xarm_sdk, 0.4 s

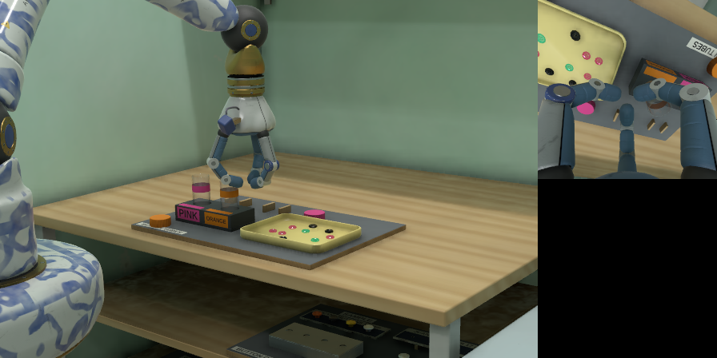R 539 44 81, 0 1 -100, 2 100 1, 17, tips 0 -17 133, 15 8 132, -15 8 132. Base. Camera -382 -1025 406, 65 72 -22, 74 -67 -3
arm.set_servo_cartesian([539.2, 43.9, 81.4, 179.7, 0.0, 179.0])
arm.set_gripper_position(104)
arm.move_thumb(0.0, -16.8, 132.7)
arm.move_index(14.7, 8.1, 132.2)
arm.move_middle(-14.8, 7.8, 132.1)
base.move(0.0, 0.0, 0.0)

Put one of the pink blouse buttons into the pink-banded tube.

arm.set_servo_cartesian([543.4, -20.8, 35.5, 179.9, 0.2, 181.7])
arm.move_thumb(0.0, -16.3, 132.7)
arm.move_index(14.1, 7.6, 132.3)
arm.move_middle(-15.0, 7.7, 132.1)
